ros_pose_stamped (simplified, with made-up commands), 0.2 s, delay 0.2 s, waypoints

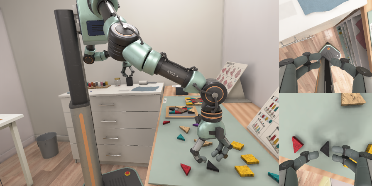R 294 -646 34, 0 0 -100, 100 -8 0, 29, tips 0 -24 130, 12 22 131, -12 22 130. L 287 314 211, 1 0 -100, 58 -81 1, 22, tips 0 20 130, 12 -19 131, -12 -19 130. Base. Camera -45 -1009 390, 29 93 -24, 94 -32 -8
right_pose: {position: {x: 0.2941, y: -0.6459, z: 0.0341}, orientation: {x: -0.734, y: -0.679, z: -0.002, w: 0.001}}
right_gripper: {position: 0.0285}
right_thumb: {thumb_x: 0.0000, thumb_y: -0.0236, thumb_z: 0.1295}
right_index: {index_x: 0.0115, index_y: 0.0221, index_z: 0.1308}
right_middle: {middle_x: -0.0115, middle_y: 0.0221, middle_z: 0.1304}
left_pose: {position: {x: 0.2872, y: 0.3142, z: 0.2113}, orientation: {x: 0.953, y: 0.304, z: 0.003, w: 0.002}}
left_gripper: {position: 0.0216}
left_thumb: {thumb_x: 0.0000, thumb_y: 0.0200, thumb_z: 0.1295}
left_index: {index_x: 0.0115, index_y: -0.0187, index_z: 0.1306}
left_middle: {middle_x: -0.0115, middle_y: -0.0188, middle_z: 0.1305}
base: {forward: 0.0000, left: 0.0000, turn_left: 0.000}

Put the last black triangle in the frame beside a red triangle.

right_pose: {position: {x: 0.2919, y: -0.6515, z: 0.0303}, orientation: {x: -0.733, y: -0.680, z: 0.000, w: 0.000}}
right_gripper: {position: 0.0284}
right_thumb: {thumb_x: 0.0000, thumb_y: -0.0228, thumb_z: 0.1292}
right_index: {index_x: 0.0115, index_y: 0.0224, index_z: 0.1309}
right_middle: {middle_x: -0.0115, middle_y: 0.0223, middle_z: 0.1301}
left_pose: {position: {x: 0.2876, y: 0.3150, z: 0.2114}, orientation: {x: 0.953, y: 0.304, z: 0.002, w: 0.003}}
left_gripper: {position: 0.0219}
left_index: {index_x: 0.0115, index_y: -0.0185, index_z: 0.1306}
left_middle: {middle_x: -0.0115, middle_y: -0.0185, middle_z: 0.1304}
base: {forward: 0.0000, left: -0.0003, turn_left: 0.001}
